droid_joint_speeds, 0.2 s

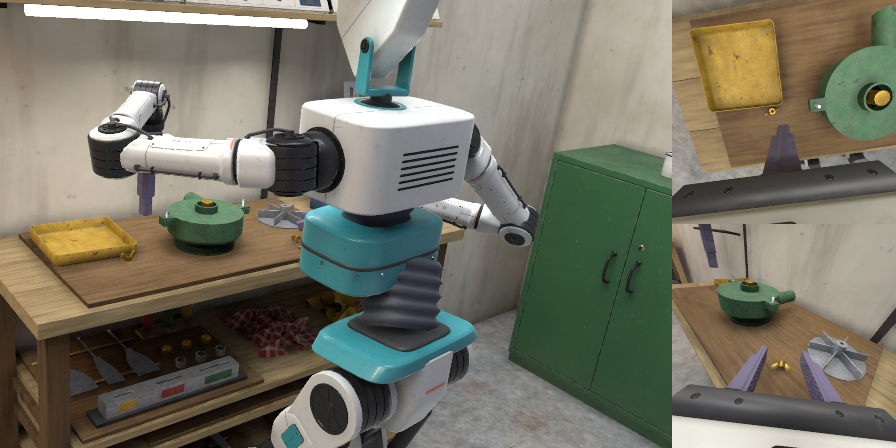R joints -27 44 1 131 -126 32 -16, 429 -196 70, 73 53 -44, 59 -81 0, 61. L joints 83 39 -77 86 -96 99 41, 523 221 139, 0 0 -100, -9 -100 0, 0. Torso joints 314. Base. Camera -802 1047 708, 63 -70 -34, -71 -70 12

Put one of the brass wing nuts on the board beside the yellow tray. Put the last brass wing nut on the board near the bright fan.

[0.17, 0.04, -0.32, -0.34, 0.16, -0.25, -0.30, 0.56, 0.00, 0.00, 0.00, 0.00, 0.00, 0.00, 0.00, 1.00, 0.000, 0.000, 0.000, 0.00]
